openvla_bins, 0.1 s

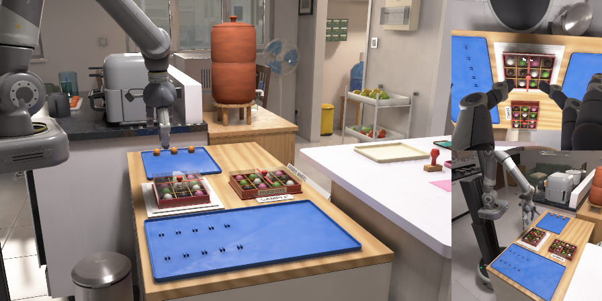R -191 -37 1294, 4 96 29, -25 -27 93, 49, tips 0 -38 176, 30 123 159, 0 35 178, -30 123 159. Base. Camera 535, -1 -96 -29

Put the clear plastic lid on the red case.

128 128 128 128 128 128 82 128 128 128 128 128 128 128 128 128 128 128 128 128 128 128
